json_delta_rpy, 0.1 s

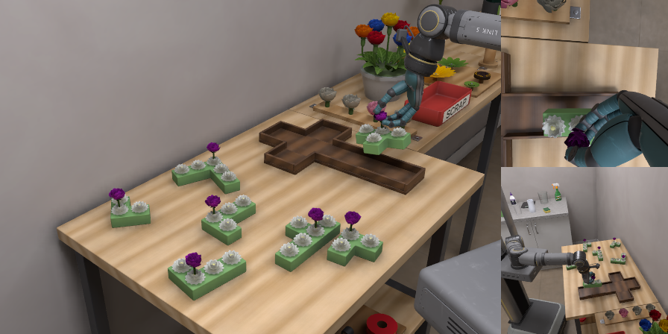R 589 -65 139, 30 75 -59, -24 -54 -81, 15, tips 12 26 104, 18 54 105, 3 54 105. Base. Camera -292 668 647, 78 -38 -49, -44 -90 -1

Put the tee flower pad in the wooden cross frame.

{"arm": {"position": {"x": 1.3, "y": -1.7, "z": -3.9}, "rotation": {"roll": 0.1, "pitch": -0.1, "yaw": 0.3}, "grip": 0.01}}
